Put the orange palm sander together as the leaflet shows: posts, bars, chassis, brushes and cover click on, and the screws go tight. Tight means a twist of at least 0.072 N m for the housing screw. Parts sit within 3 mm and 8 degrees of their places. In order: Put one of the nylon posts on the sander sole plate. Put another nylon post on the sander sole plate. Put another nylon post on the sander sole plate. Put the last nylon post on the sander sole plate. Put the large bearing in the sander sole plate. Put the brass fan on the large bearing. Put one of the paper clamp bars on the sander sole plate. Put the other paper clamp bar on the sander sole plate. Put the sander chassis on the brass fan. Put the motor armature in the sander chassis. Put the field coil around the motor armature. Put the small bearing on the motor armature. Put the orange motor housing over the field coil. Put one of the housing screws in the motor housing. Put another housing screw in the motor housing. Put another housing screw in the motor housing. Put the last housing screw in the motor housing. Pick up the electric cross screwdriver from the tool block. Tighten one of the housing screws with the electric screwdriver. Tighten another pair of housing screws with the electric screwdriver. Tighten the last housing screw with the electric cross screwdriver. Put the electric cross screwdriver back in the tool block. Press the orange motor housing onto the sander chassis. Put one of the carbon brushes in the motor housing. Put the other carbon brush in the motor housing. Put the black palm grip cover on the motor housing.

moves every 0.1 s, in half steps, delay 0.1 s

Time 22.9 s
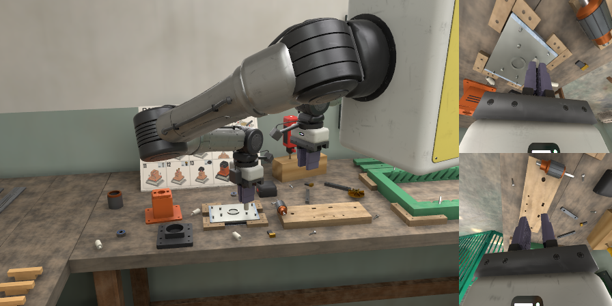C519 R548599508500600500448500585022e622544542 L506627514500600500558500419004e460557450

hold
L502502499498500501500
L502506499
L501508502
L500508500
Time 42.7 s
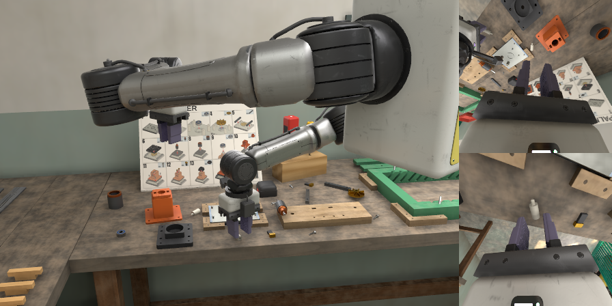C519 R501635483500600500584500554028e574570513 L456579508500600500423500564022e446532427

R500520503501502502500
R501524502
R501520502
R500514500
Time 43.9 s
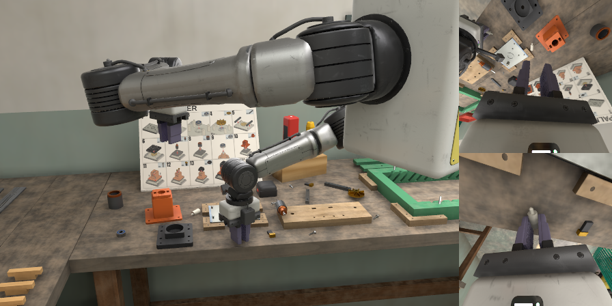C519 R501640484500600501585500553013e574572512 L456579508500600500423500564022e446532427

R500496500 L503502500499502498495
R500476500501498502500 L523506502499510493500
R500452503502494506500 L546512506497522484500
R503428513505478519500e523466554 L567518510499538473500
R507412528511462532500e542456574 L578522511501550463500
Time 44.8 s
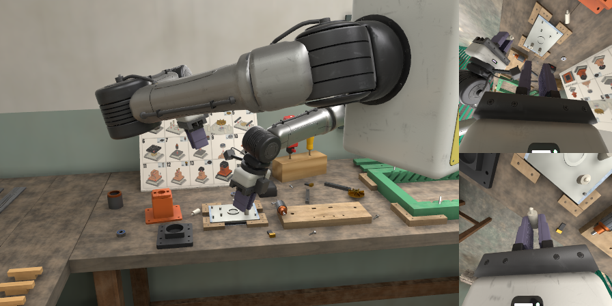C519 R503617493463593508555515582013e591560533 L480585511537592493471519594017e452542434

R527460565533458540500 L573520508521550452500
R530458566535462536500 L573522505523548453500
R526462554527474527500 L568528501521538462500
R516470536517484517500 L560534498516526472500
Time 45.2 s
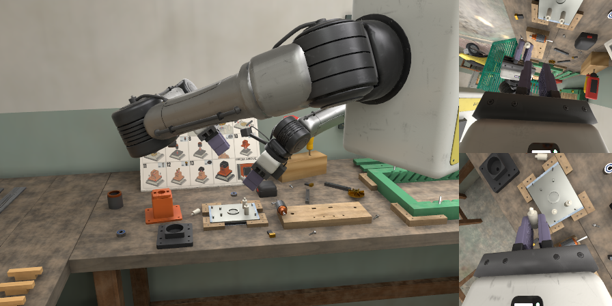C519 R510608507436575513525504597013e609555543 L496589513564576487512507599017e458553438

R505482516508492509500 L542534494509512485500
Re504492505 L528528493
R498500501 L516518495
L507508497500500500500
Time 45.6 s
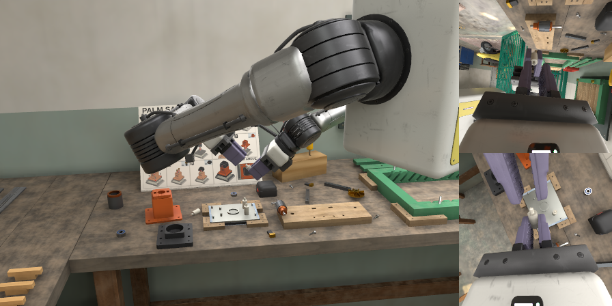C519 R511605510431571514520500598013e612553544 L504596512569571486520500598017e461558438

L503502500
hold
hold
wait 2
L507510497
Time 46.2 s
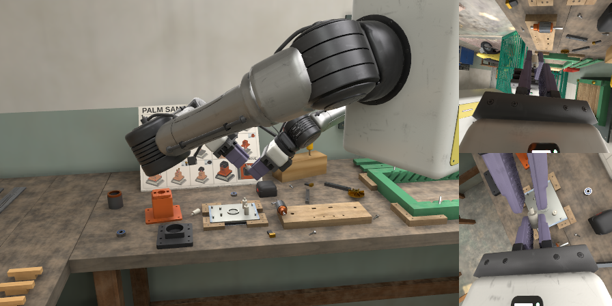C519 R511605511431571514520501598013e612553544 L505597512569571486520500598017e461559438

L513518494
L513514494
L506506498499500498483
L500502500
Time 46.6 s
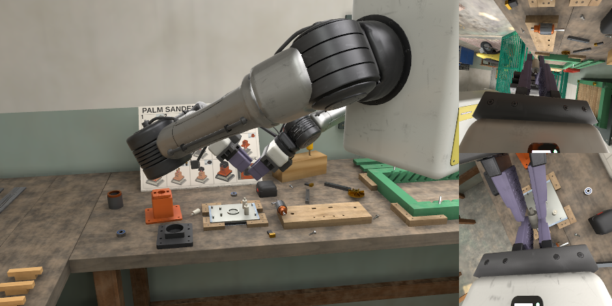C519 R511605511431571514520501598013e612553544 L507599511570570485520500598017e462560437

hold
hold
hold
hold
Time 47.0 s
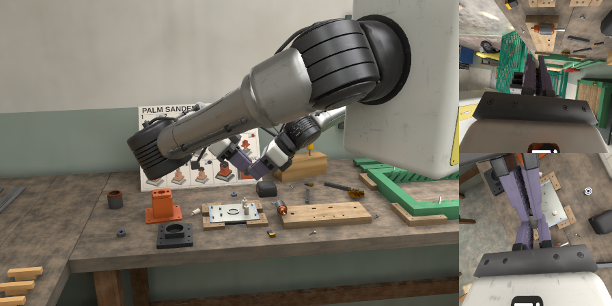C519 R511605511431571514520501598013e612553544 L507599511570570485520500598005e462561437

R500500500502500499510
R500500500502500499509
R500500500500500500500
hold
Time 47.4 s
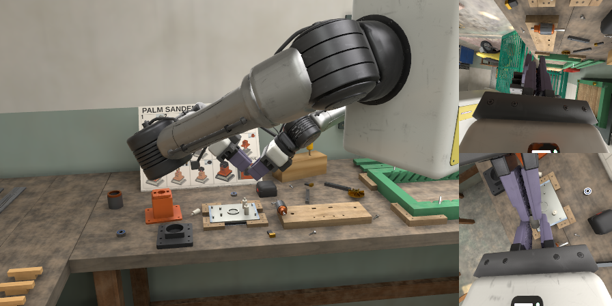C519 R511605511431571514520500598023e611553544 L507599511570570485520500598004e462561437

hold
hold
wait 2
R517494496 L487486503500500503500
R535486495499500496500 L469476507501500507500
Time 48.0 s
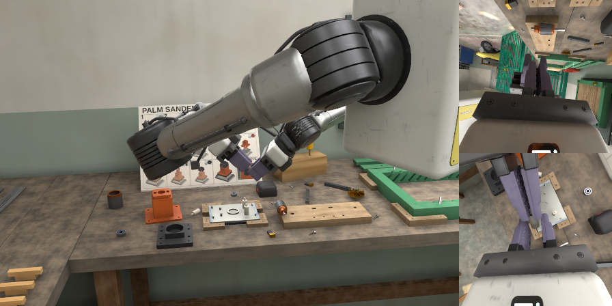C519 R512604510431571514520500598022e613553544 L506598511569571485520501598004e461560437

R535474505495500478500 L454492507505498525500e480466498
R525462518493500459500 L446524503508498545500
R515448531490500446500e461406519 L444552501512498560500
R512442537486502439500e456418510 L452574501515496565500
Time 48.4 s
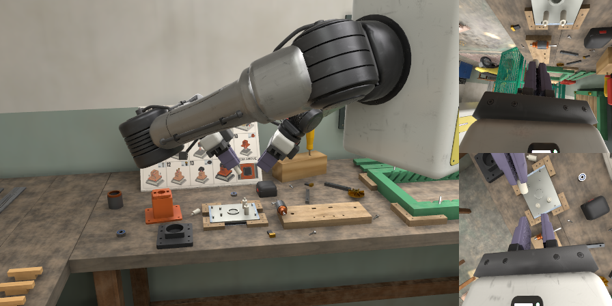C519 R518597514451587511520499598022e610539548 L495602512546588490519501598004e458553437

R512434540487500436500e446424500 L460592499513496567500
R507428541487500436500e445424496 L466602499513498564500
R505434535487500449500e452442492 L478586502509498546500
R505450525491500466500e472460494 L493560501506498523500
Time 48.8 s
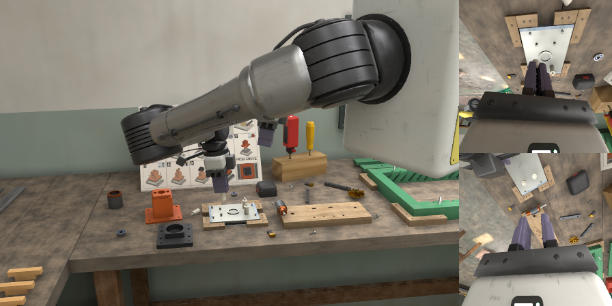C519 R520582522492600502521500598022e600524548 L488622512504600499516500599004e459555438

R503472513496500483500 L500534500
R499490506 L499518498500500503500
hold
L500502500
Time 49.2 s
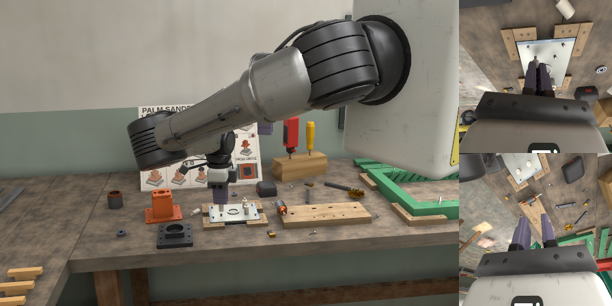C519 R520579524500600500521500598022e598521547 L488627512500600500516500599004e461558438

hold
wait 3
L500502500
L498504501502500499500
L498506501
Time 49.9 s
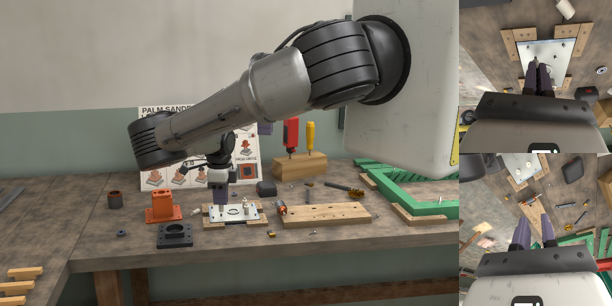C519 R520579524500600500521500598022e598521547 L488627512500600500516500599004e461558438

L499508498
L500508500
L500508500
L500510500
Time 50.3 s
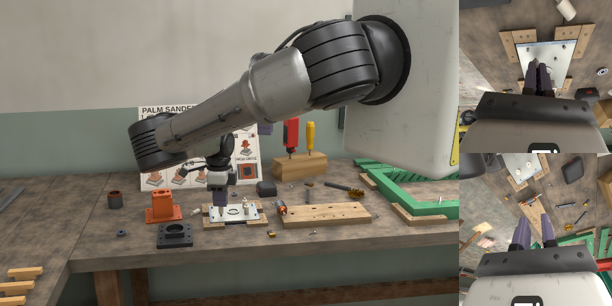C519 R520579524500600500521500598022e598521547 L487629512501600501516499599004e461559438

L500514497
L501526494498500501500
L502538490
L504544486497500500500
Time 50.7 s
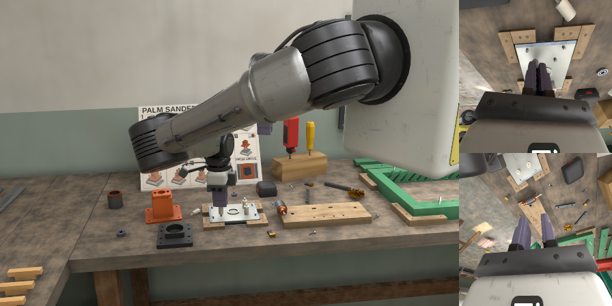C519 R520579524500600500521500598022e598521547 L487631512500600500516500599004e462560438

L505542483
L505544483
L506540485
L504524492498500501500
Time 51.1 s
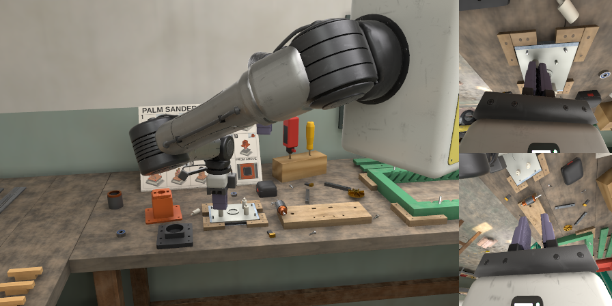C519 R520579524500600500521500598022e598521547 L487631512501600500516500599004e462560438

L503506497
L502502499500500500500
hold
hold
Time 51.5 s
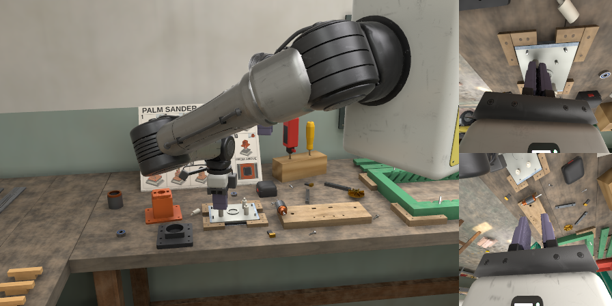C519 R520579524500600500521500598022e598521547 L487631512500600500516500599004e462560438

hold
L502502499500500500511
hold
hold
hold
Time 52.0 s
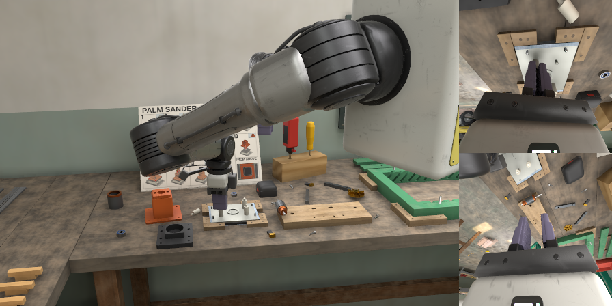C519 R520579524500600500521500598022e598521547 L487631512500600500516500599011e462560438

L500498500
L498480501500502500500e493482503
R500500500 L498462501500506500523
L494460502498526504500
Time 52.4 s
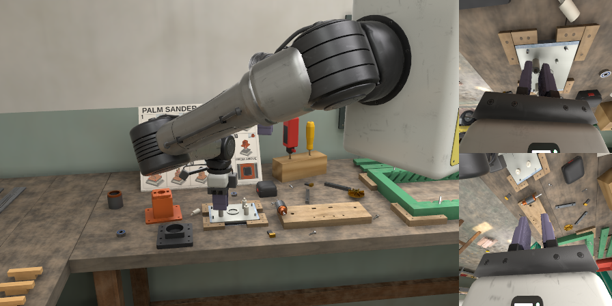C519 R520579524500600500521500598022e598521547 L488628512500600500517500599020e461557438

L491468502495546507500
L487474506491562508500
L479474509489572509500
L478478510488576510500
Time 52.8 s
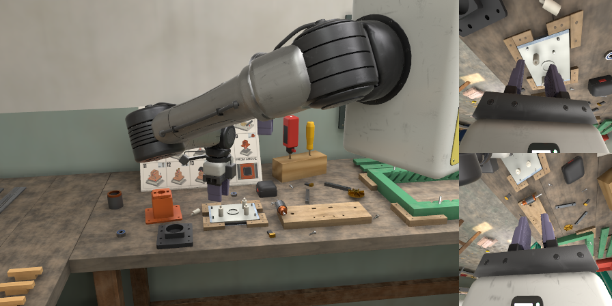C519 R520579524500600500521500598022e598521547 L484620513493600496557507582038e460552441

L478482510486576509500e503468526
L478486510482576507500e506468526
L475486510481576505500e506472523
L475488510481576505500e508476522
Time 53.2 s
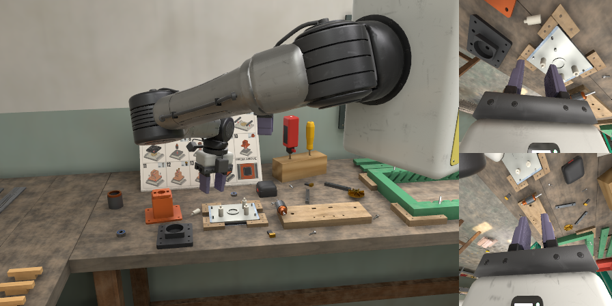C519 R520579524500600500521500598022e598521547 L480617515485598491589517543038e461545447

L476490509480574504500e508478519
L475492510477574503500e512480524
L475492510476574502500
L475492510473574501500
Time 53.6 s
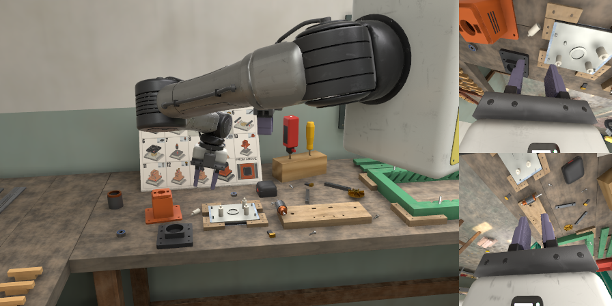C519 R520579524500600500521500598022e598521547 L475615517476596486597522486038e463541451

L473496511472572500500
L474498513470572498500
L473498511470570498500
L478502510472562497500
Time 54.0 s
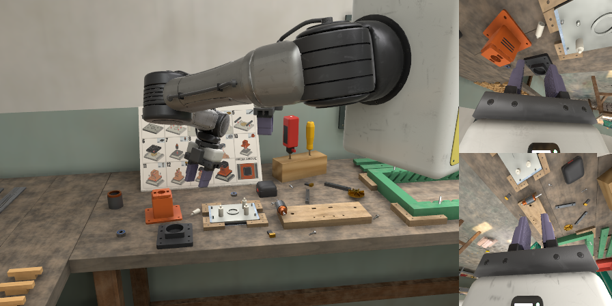C519 R520579524500600500521500598022e598521547 L469614519468593481575512435038e466539456

L482510507476550499500e518496519
L493520503486530499500
L498526501494512499500
L500520497
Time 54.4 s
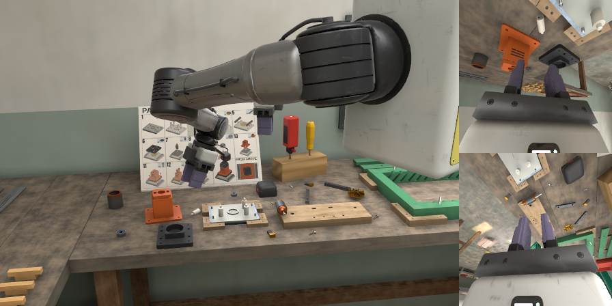C519 R520579524500600500521500598022e598521547 L466617521463590478551500414038e470540459

L499508498
hold
hold
L501524502
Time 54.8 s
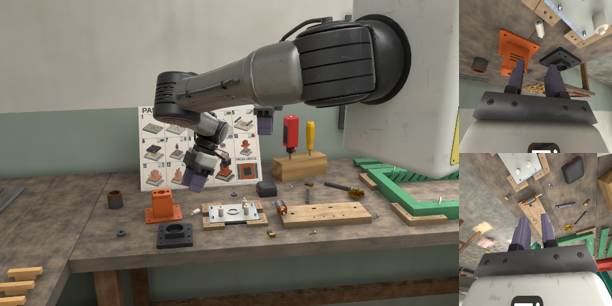C519 R520579524500600500521500598022e598521547 L465619520463590478551500414038e470541459

L501548502
L502564499
L502566499
L500560500
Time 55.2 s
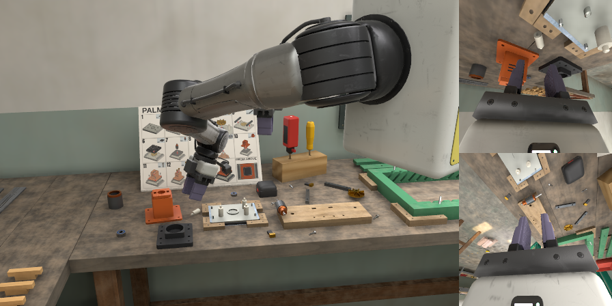C519 R520579524500600500521500598022e598521547 L466631520463590478551500414038e475549460

L501550502
L500530500
L500512500500502500462
hold
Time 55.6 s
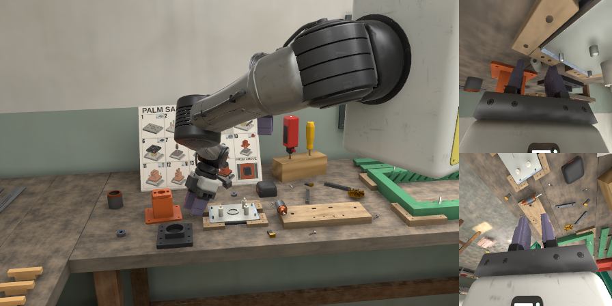C519 R521579524500600500521500598022e598521547 L466638521463590478551500414038e479554461

hold
hold
hold
hold
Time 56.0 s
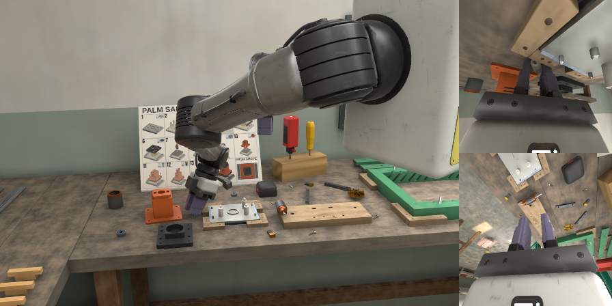C519 R520579524500600500521500598022e598521547 L466638521463590478550500414014e479554461

hold
hold
L500498500
L500480500
L502462496e473466496
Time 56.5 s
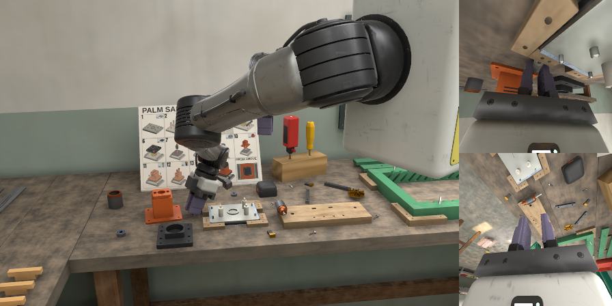C519 R521579524500600500521500598022e598521547 L466637521463590478550500414013e478553461

L508456481
L523462461
L540474432
L554486407
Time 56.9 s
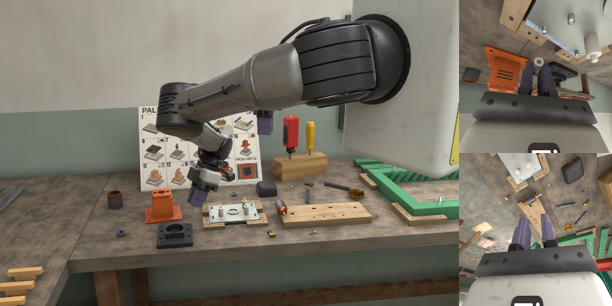C519 R520579524500600500521500598022e598521547 L472628510462590478550500413013e468545455

L559498395e451488449
L561508394e463500455
L555522403e475510463
L547532418
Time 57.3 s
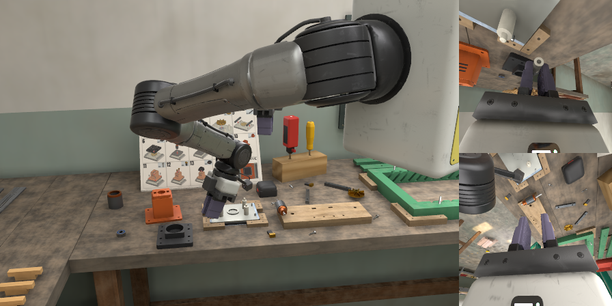C519 R520579524500600500521500598022e598521547 L483630491462590478550500413013e459545445

L531538449
L514536479500498500500
L503526495
L500516500
